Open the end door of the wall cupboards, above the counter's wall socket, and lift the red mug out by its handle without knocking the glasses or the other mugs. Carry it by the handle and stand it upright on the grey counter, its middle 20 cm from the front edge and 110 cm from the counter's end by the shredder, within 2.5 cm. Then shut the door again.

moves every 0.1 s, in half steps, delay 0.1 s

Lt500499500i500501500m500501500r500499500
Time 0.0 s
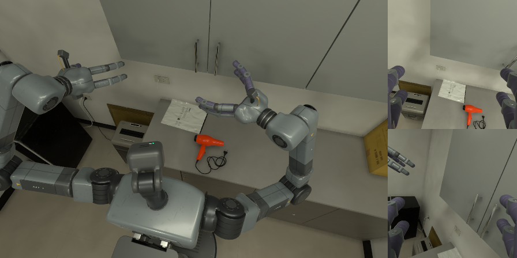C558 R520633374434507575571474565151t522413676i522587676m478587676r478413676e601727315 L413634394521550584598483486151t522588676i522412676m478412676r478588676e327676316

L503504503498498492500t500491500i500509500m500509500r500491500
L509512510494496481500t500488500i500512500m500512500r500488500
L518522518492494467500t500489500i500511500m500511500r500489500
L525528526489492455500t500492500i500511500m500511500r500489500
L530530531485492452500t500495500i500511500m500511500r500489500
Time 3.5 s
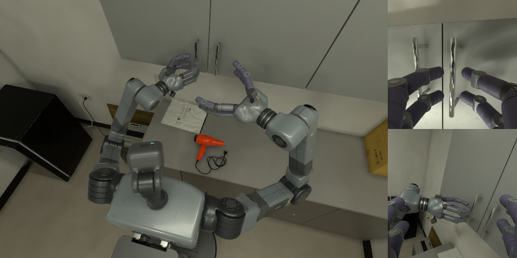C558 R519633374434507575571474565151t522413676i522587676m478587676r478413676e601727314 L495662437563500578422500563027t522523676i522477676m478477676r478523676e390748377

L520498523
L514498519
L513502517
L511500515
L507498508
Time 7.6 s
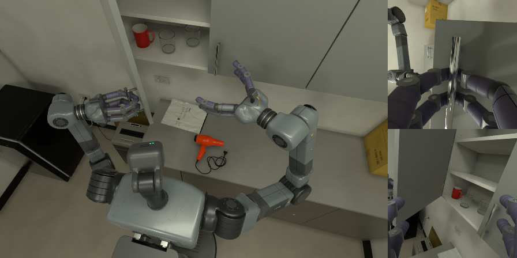C558 R520633374434507574571474566151t522413676i522587676m478587676r478413676e601727315 L437662379596510527472506596000t522507675i522496673m478494674r478506674e376761357

L397500479501506496500e467504468
L394500482502504493500e453502454
L390500488502502493500e451502448
L389502494502502493500t500473484i500533478m500535477r500464477e455500449
L391502500503500491500t500479488i500526484m500527483r500472483e458496446
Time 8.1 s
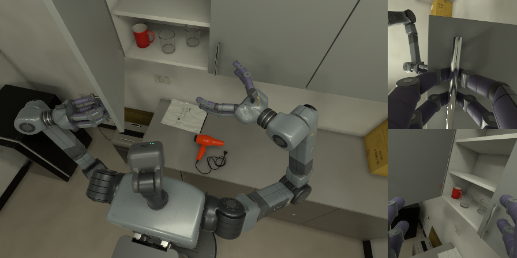C558 R520633374434507574571474566151t522413676i522587676m478587676r478413676e601727315 L409662373597504523477506597000t522507675i522496673m478494674r478506674e368762347

L394500507503498491500t500486492i500517490m500519489r500481489e464494459
L395500513503498491500t500492495i500508495m500510494r500490494e465490460
L400500516503498491500t500499498i500499500m500500499r500500499e470488469
L408502520503496491500t500501499i500497501m500498500r500501500e472486475
L421502522503496491500i500497501r500501500e470486471
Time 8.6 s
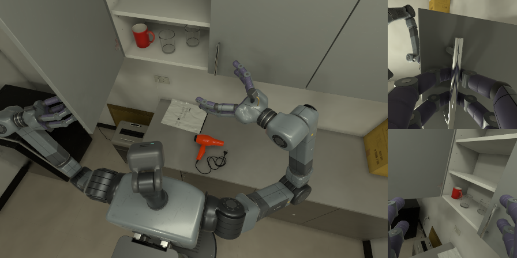C558 R520633374434507574571474566151t522413676i522587676m478587676r478413676e601727315 L380662375597495524477505597000t522509675i522494673m478493674r478508674e358760336

L441502520t500506501i500493503m500494502r500505502
L462500512501498496500t500506501i500497503m500497502r500502502
L485498507i500499502m500498502
L501498502500498500500t500503500i500501500m500501500r500498500
Lt500502500i500503500m500503500r500496500
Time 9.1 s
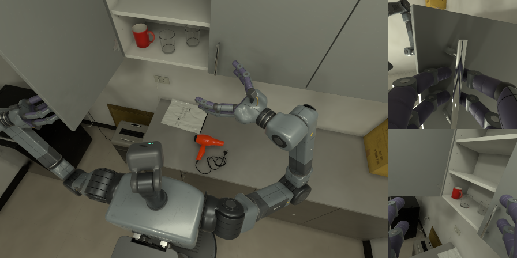C558 R519633374434507575571474565151t522413676i522587676m478587676r478413676e601727315 L365662379596489525475504597007t522516676i522489676m478488676r478511676e353757333

Lt500502500i500503500m500504500
Lt500502500r500497500
Lt500496499i500506497m500506497r500494497
Lt500484493i500522488m500522488r500477487
Lt500474487i500535477m500535477r500464476
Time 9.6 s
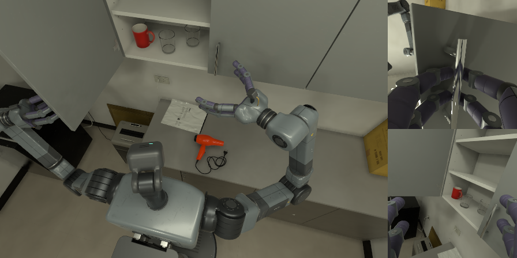C558 R519633374434507575571474565151t522413676i522587676m478587676r478413676e601727315 L366662379596489526474504597005t522518675i522493676m478491676r478508676e353757333

L502500499t500475486i500534476m500538474r500461473
Lt500482490i500525483m500530481r500469480
Lt500489494i500516490m500521488r500478487
Lt500495497i500508495m500512493r500487492
Lt500502500i500498500m500502498r500496497
Lt500505501i500494502m500497500r500501500
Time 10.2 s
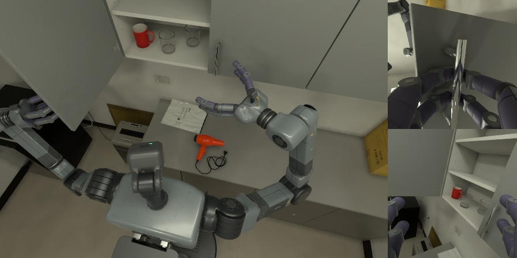C558 R519633374434507575571474565151t522413676i522587676m478587676r478413676e601727315 L366662379596490526474504597000t522513673i522499672m478493674r478506674e354757333

Li500494502r500501500
Lt500499500i500501500m500504498r500496498
Lt500485494i500520489m500521489r500479488
Lt500474488i500534478m500534478r500466477
Lt500478488r500467477
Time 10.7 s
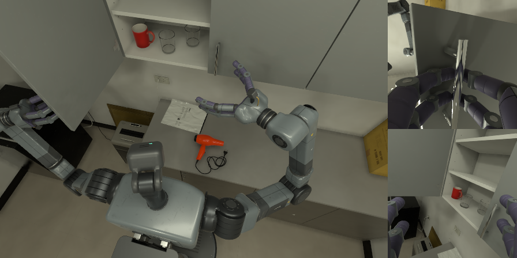C558 R519633374434507575571474565151t522413676i522587676m478587676r478413676e602727315 L366662379596490526474504597000t522514673i522498672m478492673r478507673e354757333

Lt500485493i500521487m500523486r500475485
Lt500492496i500513493m500514492r500484491
Lt500499499i500504498m500505497r500493497
Lt500505501i500495502m500496501r500503501
Lt500506502i500493503m500495502r500505502
Lt500505501r500504501
Lt500492497i500510495m500512495r500488494
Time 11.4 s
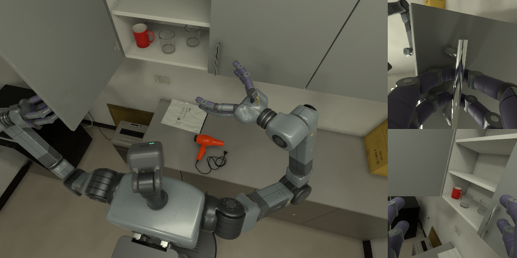C558 R520633374434507575571474565151t522413676i522587676m478587676r478413676e601727315 L366662379596490526474504597002t522517674i522496673m478489673r478508673e354757333

Lt500479490i500527483m500529484r500471483
Lt500473486i500535475m500536476r500464476
Lt500479489i500528481m500530480r500468479
Lt500486493i500520488m500522487r500476486
Lt500493497i500511494m500513493r500485492
Lt500500499i500503499m500504498r500494497
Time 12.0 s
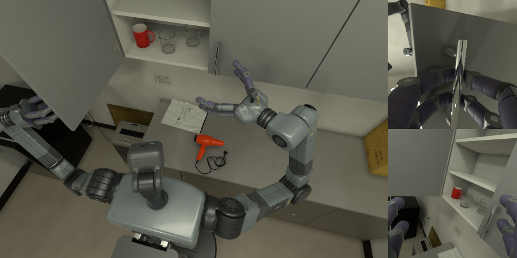C558 R520633374434507575571474565151t522413676i522587676m478587676r478413676e601727315 L366662379596490526474504597000t522512672i522499671m478493671r478506672e354757333

Lt500506502i500494503m500495502r500503502
R498500501498498501500t500504500i500496500m500496500r500504500 Lt500510503i500483505m500487504r500516504
R487496506492492502500t500512500i500488500m500488500r500512500 Lt500503503m500489504
R476494516483486507500 Lt500500499i500502498m500501498r500498497
R462490526475476514500t500509500i500489500m500489500r500511500 Lt500486493i500524488m500523488r500474487
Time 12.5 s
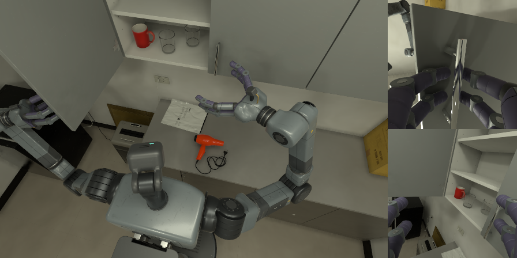C558 R517632374431509571568478569139t522421676i522579676m478579676r478421676e601725316 L366662379596490526474504597015t522520675i522486675m478482675r478519676e354757333

R452486534468468518500t500506500i500489500m500489500r500511500 Lt500476487i500539476m500538477r500459476
R447482537463464522500t500505500i500489500m500489500r500511500 Lt500479489i500533479m500531481r500465479
R442478535461464524500t500505500i500489500m500489500r500511500 Lt500487494i500520488m500516491r500478487
R440474531464466528500t500507500i500489500m500489500r500511500 Lt500493497i500510494m500508496r500486493
R446472527466468531500t500508500i500489500m500489500r500511500 Lt500500499i500501499m500500501r500495498
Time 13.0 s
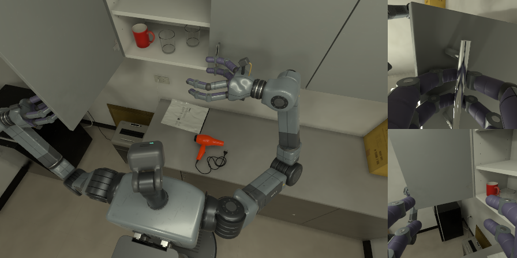C558 R503628383410513542544516588112t522431676i522563676m478563676r478437676e594719332 L366662379596490526474504597000t522514671i522501669m478496668r478507670e354757333

R450472528465470536500t500509500i500489500m500489500r500511500 Lt500506502i500494503m500492504r500504502
R452470529465472538500t500509500i500489500m500489500r500511500 Lt500504501i500497502m500495503r500501500
R454468527466474540500t500509500i500489500m500489500r500511500 Lt500491497i500512494m500513494r500484492
R453468525465476542500t500509500i500488500m500488500r500512500e432538537 Lt500477489i500527482m500530482r500469481
R456470526465480542500t500509500i500488500m500488500r500512500e433544529 Lt500478489i500527481m500531481r500469481
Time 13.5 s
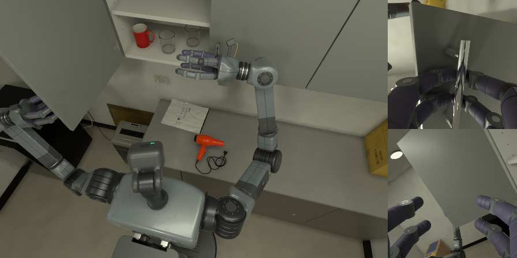C558 R489618390402489515507555583081t522445676i522546676m478546676r478454676e578723346 L366662379596490526474504597000t522515672i522500670m478492671r478506670e354757333

R458472525462484541500t500510500i500495500m500495500r500505500e439544519 Lt500480490i500527482m500530482
R460478527460488541500t500512500i500494500m500494500r500506500 Li500526483r500470482
R463482528458490542500t500512500 Lt500483492i500522486m500526485r500474485
R464490534458492540500t500503499i500492498m500492498r500508498 Lt500489495i500516491m500518491r500482490
R463498536455494537500t500512497i500479495m500479495r500521495 Lt500496498i500508496m500510495r500490495
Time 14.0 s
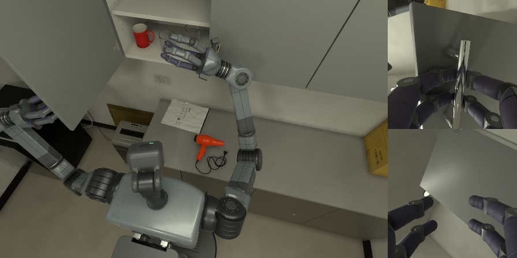C558 R477611398410457511470577556054t522462676i522535676m478535676r478464676e562734352 L366662379596490526474504597000t522513672i522501669m478493671r478505670e354757333

R462506541452496534500t500504499i500495499m500495499r500505499 Lt500502501i500499501m500501500r500499500
R461512545451496532500t500512498i500491498m500491498r500510498 Lt500509502i500490504m500492503r500508503
R463520549451496532500t500497502i500512503m500512503r500488503 Lt500508502i500490504m500491503r500509503
R463528551452496527500i500510502m500510502r500490502 Lt500501500i500497501m500499500r500501500
R466530548458498521500 Lt500485494i500517490m500520490r500480490
